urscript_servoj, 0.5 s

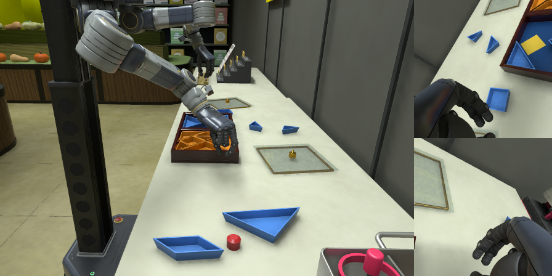R joints 64 78 -124 111 16 -69 106, 460 -304 83, 11 -7 -99, 86 -49 12, 14, tips 15 32 124, 24 61 125, 7 61 125, -10 40 66, -21 39 59. L joints -3 94 101 104 -69 -102 -136, 374 394 197, -7 5 -100, -82 57 9, 14, tips 15 -33 124, 23 -61 125, 7 -62 126, -10 -40 66, -22 -39 59. Torso joints 630. Base. Camera 426 -1132 445, -2 93 -36, 100 3 1
servoj([1.1245, 1.3692, -2.1681, 1.9368, 0.2844, -1.2011, 1.8508]) # right
rq_move(217) # right
set_thumb([0.015, 0.032, 0.124]) # right
set_index([0.024, 0.061, 0.125]) # right
set_middle([0.007, 0.061, 0.125]) # right
set_ring([-0.010, 0.040, 0.066]) # right
set_little([-0.021, 0.039, 0.059]) # right
servoj([-0.0441, 1.6444, 1.7653, 1.8201, -1.2068, -1.7742, -2.3796]) # left
rq_move(219) # left
set_thumb([0.015, -0.033, 0.124]) # left
set_index([0.023, -0.061, 0.125]) # left
set_middle([0.007, -0.062, 0.126]) # left
set_ring([-0.010, -0.040, 0.066]) # left
set_little([-0.022, -0.039, 0.059]) # left
set_torso([0.630])
set_base([0.000, 0.000, 0.0000])

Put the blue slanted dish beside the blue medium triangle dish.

servoj([1.3407, 1.3957, -2.1712, 1.8237, 0.3006, -1.2106, 1.9474]) # right
set_thumb([0.015, 0.031, 0.124]) # right
set_index([0.024, 0.062, 0.125]) # right
set_middle([0.006, 0.062, 0.125]) # right
set_ring([-0.010, 0.041, 0.065]) # right
servoj([-0.0443, 1.6426, 1.7675, 1.8197, -1.2045, -1.7722, -2.3802]) # left
set_little([-0.021, -0.039, 0.059]) # left
set_torso([0.631])
set_base([0.000, 0.000, -0.0002])
